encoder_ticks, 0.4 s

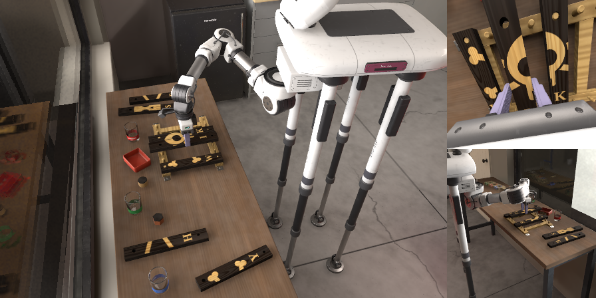R joints 62 107 -86 128 -74 82 56, 611 26 73, 0 1 -100, 16 -99 -1, 41. Torso joints 597. Base. Camera 568 1154 1073, -7 -72 -69, -100 10 0
2755,3260,1067,3506,1202,2984,2688,41,597,0,0,2048

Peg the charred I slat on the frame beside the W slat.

2750,3242,1022,3520,1153,2957,2702,26,597,0,0,2048
